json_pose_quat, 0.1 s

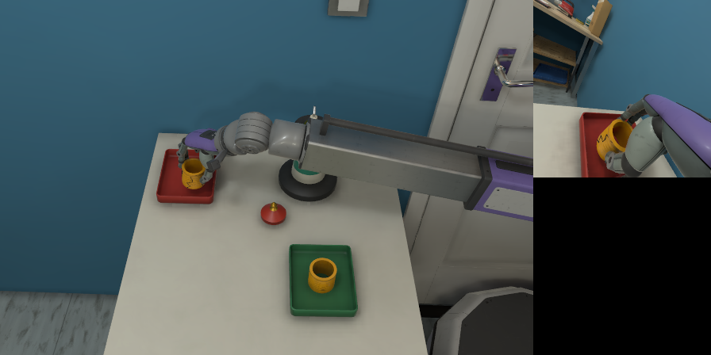R 931 -331 72, 22 -8 -97, 61 -77 20, 46, tips 15 14 122, 24 75 123, 6 76 123, -8 29 64, -17 31 57. Camera 950 588 970, -14 -69 -71, -98 18 2
{"arm": {"position": [0.931, -0.331, 0.072], "rotation": [0.077, 0.935, 0.333, 0.091], "gripper": 0.046, "thumb": [0.015, 0.014, 0.122], "index": [0.024, 0.075, 0.123], "middle": [0.006, 0.076, 0.123], "ring": [-0.008, 0.029, 0.064], "little": [-0.017, 0.031, 0.057]}}

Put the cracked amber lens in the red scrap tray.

{"arm": {"position": [0.931, -0.331, 0.068], "gripper": 0.032, "thumb": [0.016, 0.033, 0.118], "index": [0.023, 0.066, 0.122], "middle": [0.006, 0.067, 0.121], "ring": [-0.008, 0.029, 0.063], "little": [-0.017, 0.031, 0.058]}}
